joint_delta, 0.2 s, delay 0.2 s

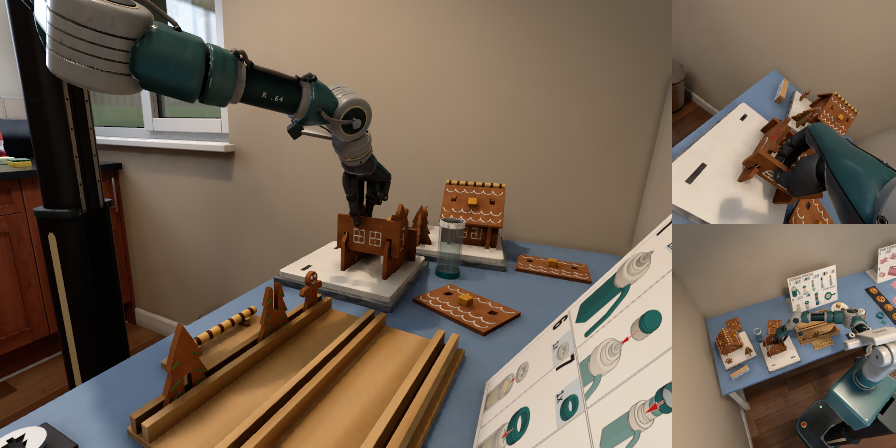R joints 58 38 -76 79 89 -48 -41, 579 -67 135, 2 0 -100, 33 94 1, 3, tips 15 38 124, 24 56 125, 6 55 126, -10 43 56, -22 42 51. Torso joints 844. Base. Camera 622 -772 308, -12 96 -25, 99 13 2

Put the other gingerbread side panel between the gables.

R492494500489500506491497t501517494i499493497m499490495r500499500l500500500 B500500500
